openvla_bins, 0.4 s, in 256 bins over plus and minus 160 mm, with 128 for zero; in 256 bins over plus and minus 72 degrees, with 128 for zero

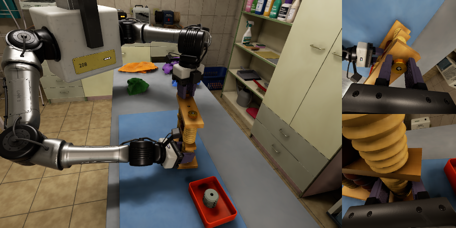R 57 136 661, 86 8 50, 38 55 -74, 41. L 54 -77 663, -6 81 58, 84 -27 46, 28. Camera 553, 5 -81 -58

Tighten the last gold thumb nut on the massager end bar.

128 128 128 128 128 128 84 128 128 128 125 173 159 106
